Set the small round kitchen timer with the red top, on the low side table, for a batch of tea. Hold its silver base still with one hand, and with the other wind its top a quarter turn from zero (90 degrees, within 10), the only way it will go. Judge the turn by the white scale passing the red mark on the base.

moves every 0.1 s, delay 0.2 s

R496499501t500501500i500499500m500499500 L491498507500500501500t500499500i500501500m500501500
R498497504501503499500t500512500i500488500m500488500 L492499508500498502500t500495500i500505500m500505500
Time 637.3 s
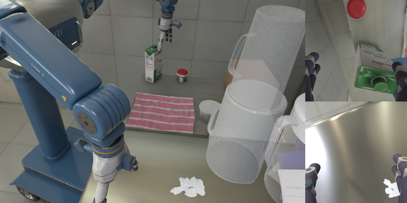C538 R482618324501600501536499593126t500425646i512574647m488574647e415529368 L517628545496600503462502408126t500575645i512426647m488426647e453550593

R504497516504506497500t500506502i500496501m500496501 L496500505500496501500
R511497531507510496500t500517504i500488503m500488503 L500502503500494500500t500495500i500505500m500505500
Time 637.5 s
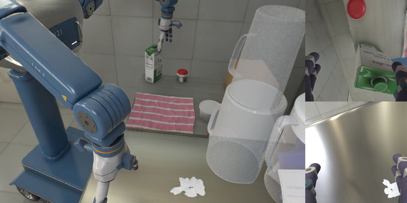C538 R482618323501600501537499593126t500426646i512573647m488573647e415529368 L517628545495600504462501408126t500574646i512427647m488427647e453549593

R517497542510512495500t500501499i500497499m500497499 L503503501499493499500t500496500i500504500m500504500
R520498547512513494500t500499498i500499499m500499499 L506506500499491499500t500496500i500504500m500504500
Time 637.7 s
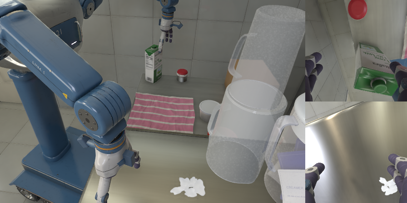C538 R483618326503600503540496592116t500433646i512566647m488566647e415528368 L518628545495600504464502407123t500571646i512430647m488430647e454546591

R522499551513514494500t500496497i500501498m500501498 L510508499499489499500t500496501i500503501m500503501
R521500550513514494500t500501499i500502499m500502499 L511510499500488499500t500484503i500512502m500512502
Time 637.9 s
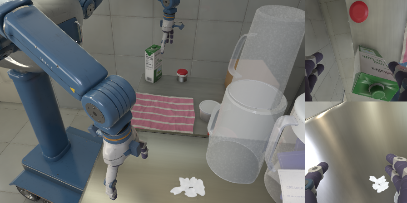C538 R489617337508599511549486586106t500438648i512562648m488562648e416526371 L520629544495600503470501405117t500568646i512434647m488434647e456542588

R522501550513513495500t500514502i500489501m500489501 L512511498500488498500t500496501i500504501m500504501
R522501551513512496500t500501500i500500499m500500499 L512513498499487498500t500488501i500511501m500511501
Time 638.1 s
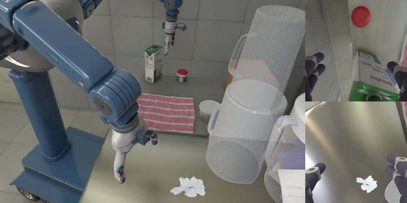C538 R494617348513597519556477579111t500435646i512563647m488563647e418524374 L524632543496600502478501402112t500565646i512435647m488435647e460537583

R522502552514511496500t500512501i500491501m500491501 L512514499499487499500t500509497i500494498m500494498
R521503552514511496500t500494498i500504499m500504499 L511515499500488499500
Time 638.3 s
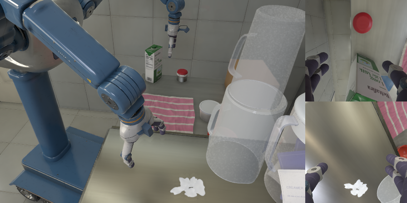C538 R497618356517596524561470574106t500439646i512562647m488562647e420523377 L527634542496600503484502401099t500558648i512441648m488441648e464534577

R521504552514511497500 L511515498500488499500t500510498
R521505551514511497500 L511516498499488499500
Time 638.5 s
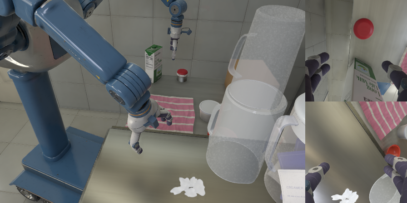C538 R504618369522592533567461563096t500444647i512558647m488558647e422522381 L531638541497600502496501400101t500560647i512441648m488441648e468532572

R522506552515511497500 L511517499499487498500t500501500
R521507552515510498500t500499500 L510517500500487498500
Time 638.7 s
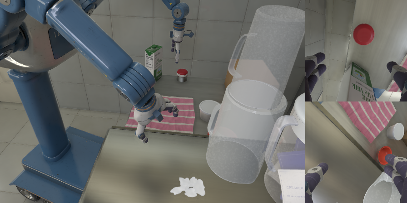C538 R508619380526588540571454554105t500439646i512561647m488561647e425522386 L534641540497600501504502400112t500566645i512436647m488436647e472532567

R521508553515510498500 L509518500500488499500
R520509552516510498500 L508518500500488499500
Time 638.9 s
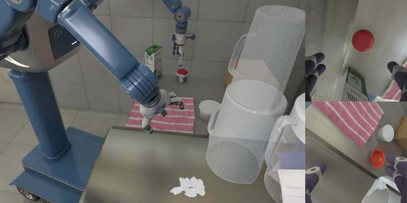C538 R512620388530584544574450546107t500437645i512562647m488562647e429523390 L537645539498600501511501401113t500566645i512436646m488436646e475533562

R520510554517510499500 L508518500500488499500
R519512554518509500500 L507517500499488499500
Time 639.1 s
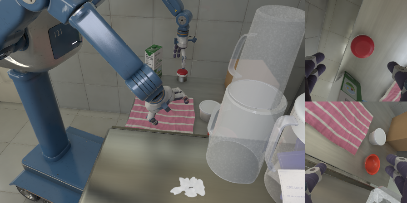C538 R518622401535578552577445532108t500437645i512562647m488562647e433525395 L540650539499600501522501402114t500566645i512436646m488436646e479535558

R518513553517509500500 L505514500499490499500
R515513549516508500500 L502511501500492499500
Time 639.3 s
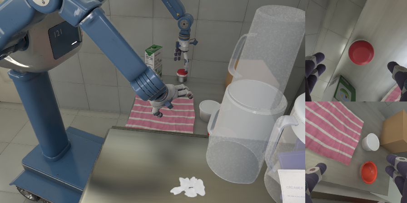C538 R522625412539572558579442520108t500437645i512562647m488562647e437527401 L543654538499600500530501405114t500566645i512436646m488436646e482537555

R511511540514506499500 L500507502500494499500
R506506525510504499500 L498503502500496499500
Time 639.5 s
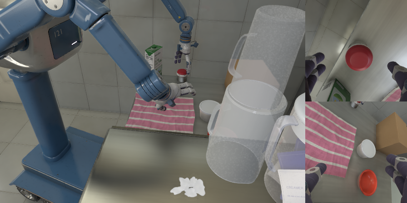C538 R525627420541567562580441511108t500437645i512562647m488562647e440531406 L544656538499600499535500406114t500566645i512436646m488436646e484540552

R501502513
hold
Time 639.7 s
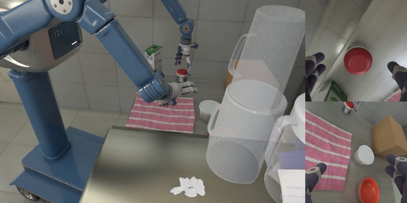C538 R529630430545560567580441500108t500437645i512562647m488562647e443535410 L545659537500600499540499408114t500566645i512436646m488436646e485541551

hold
hold
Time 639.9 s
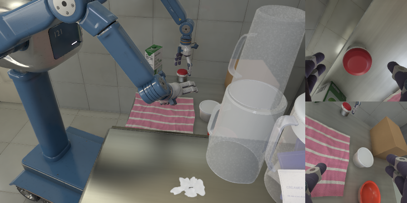C538 R529630431545558568580441497108t500437645i512562647m488562647e444537411 L545659537501600499541499409114t500566645i512436646m488436646e485541551

hold
hold
R497498502 L496497504
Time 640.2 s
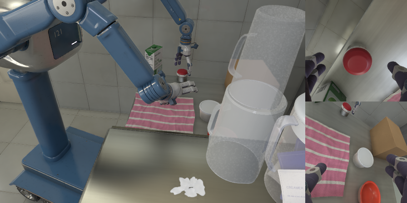C538 R529630431545558568580440497108t500437645i512562647m488562647e444537411 L545659537501600499541499409114t500566645i512436646m488436646e485541551

hold
hold
R497498502 L496498503
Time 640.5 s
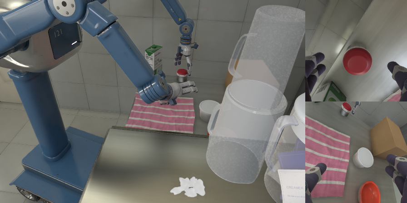C538 R529630431545558568580440497108t500437645i512562647m488562647e444537411 L545659537501600499541499409114t500566645i512436646m488436646e485541551

hold
R498499504502500500500 L496499502t500492500i500508500m500508500
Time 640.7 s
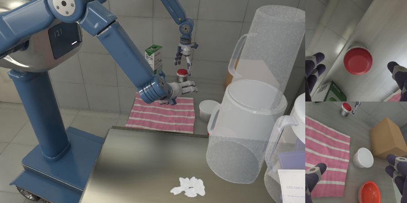C538 R529630431545558568580440497108t500437645i512562647m488562647e444537411 L545659537501600499541499409114t500566645i512436646m488436646e485541551

R502504514505502500500 L495504501501499500500t500487500i500512500m500512500
R505510525510503501500 L495509500t500488500i500512500m500512500
R507517535514504501500 L495510500501499501500t500492500i500512500m500512500
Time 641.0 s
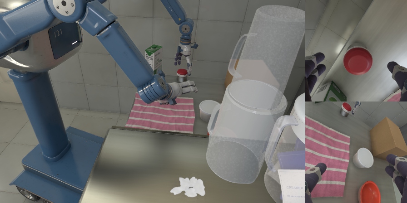C538 R529630431545558568580440497108t500437645i512562647m488562647e444537411 L545659537501600499541499409111t500565646i512437646m488437646e485541551

R508521540517505502500 L496509500t500496500i500512500m500512500
R506524540519506502500 L496507501t500496500i500512500m500512500
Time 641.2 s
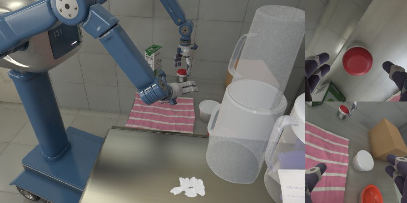C538 R530632436547554570581441491108t500437645i512562647m488562647e446540412 L544661537501600500541499409092t500556645i512446646m488446646e486542550

R503524537519505502500 L496504502t500494500i500512500m500512500
R500524534519504502500 Lt500492500i500512500m500512500
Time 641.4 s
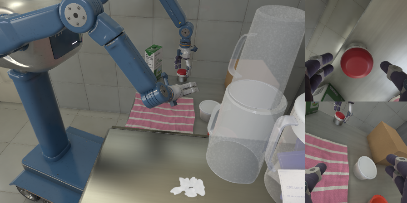C538 R532635442548548573581443484108t500437645i512562647m488562647e449547415 L544663536500600500541500409085t500553646i512451646m488451646e487544548

R499523529519504502500 Lt500491500i500511500m500512500
R497519521516503502500 Lt500491500i500505500m500505500
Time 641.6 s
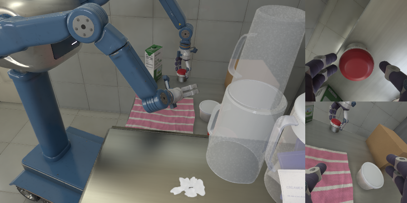C538 R534640449550539577581448474108t500437645i512562647m488562647e451555417 L544665536500600500541500409076t500551646i512458646m488458646e487544548

R495514515513502502500 Lt500490500i500498500m500505500
R496506508 Lt500494499i500505499m500505499
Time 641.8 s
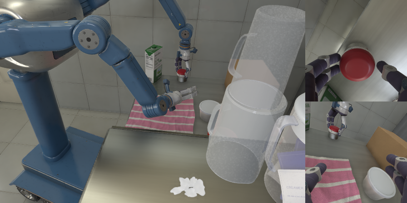C538 R534646457552527581581455463108t500437646i512562647m488562647e452564418 L544665536500600500541500409061t500545646i512466647m488467647e487545548

R496500504 Lt500481496i500517496m500516496
Lt500470492i500528492m500527492
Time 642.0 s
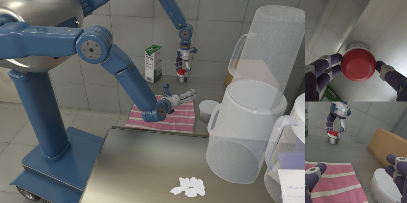C538 R534650460553520582581460458108t500437645i512562647m488562647e453571418 L544665536500600500541500409057t500542646i512467647m488468647e487545548

Lt500466490i500528491m500528491
R497498502501500500500 L496497502t500465489i500529491m500529491
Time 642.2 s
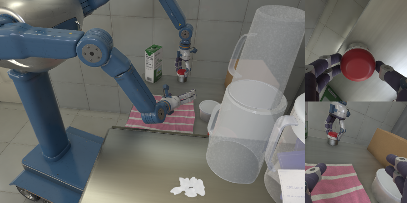C538 R534651461553519583581461457108t500437645i512562647m488562647e453572418 L544665536500600500541500409056t500541646i512467646m488468647e487545548

R497499502502500500500 L495493496501500499500t500464489m500528491
R496500502503500500500 L494488489
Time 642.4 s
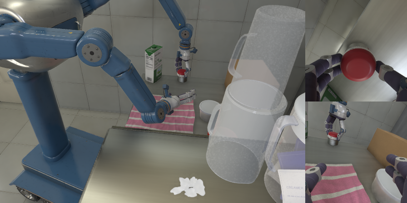C538 R534651461553519583581461457108t500437645i512562647m488562647e453572418 L544665536500600500541500409053t500540645i512469646m488470646e487545548

R495501502504500500500 L493485480502500497500t500465489
R494503502504500501500 L492483472502499495500
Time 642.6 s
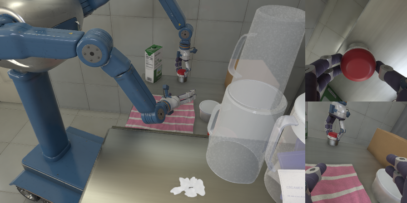C538 R534651461553519583581461456108t500437645i512562647m488562647e453573418 L544665536500600500541500409053t500540645i512469646m488470646e487544547

R493504502504500501500 L490483465502499494500
R494503502505500501500 L489483461502500493500
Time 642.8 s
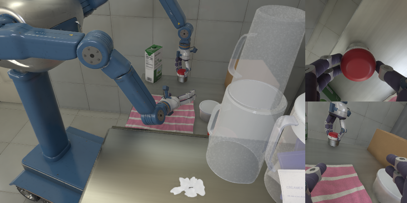C538 R534652461553516583581463455108t500437645i512562647m488562647e453574418 L543662531502600501541500409053t500540645i512469646m488470646e487541545

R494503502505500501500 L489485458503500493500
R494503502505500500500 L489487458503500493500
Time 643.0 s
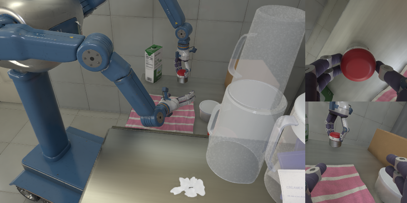C538 R533653461553515583582465454108t500437645i512562647m488562647e453576417 L542659523506600502542500409053t500540645i512469646m488470646e486537540

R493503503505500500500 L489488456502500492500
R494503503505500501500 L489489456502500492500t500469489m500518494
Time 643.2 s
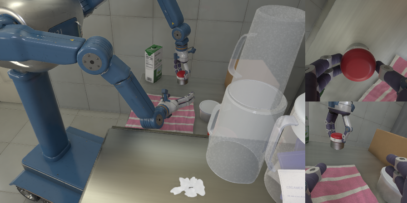C538 R533654462553513584582467453108t500437645i512562647m488562647e452579417 L541657516510599504541499409053t500540645i512469646m488470646e485532532

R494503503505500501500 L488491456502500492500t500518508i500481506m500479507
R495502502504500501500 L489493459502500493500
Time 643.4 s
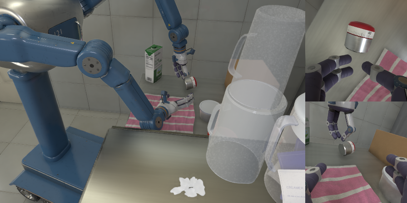C538 R532655462553509584582469452108t500437645i512562647m488562647e452581416 L539654504517598506541499409003t500512638i512490640m488492640e483529521

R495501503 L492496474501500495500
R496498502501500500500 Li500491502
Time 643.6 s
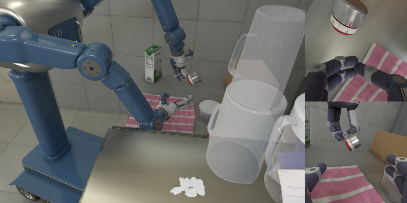C538 R532656462553507584582471451108t500437645i512562647m488562647e452584416 L538652495522597508541499409000t500508637i512492640m488492641e479526509

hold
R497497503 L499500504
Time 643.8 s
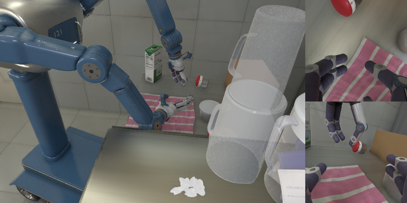C538 R531657462553506585582473450108t500437645i512562647m488562647e451585416 L536651488526596510541498409035t500527645i512474646m488474646e476525500

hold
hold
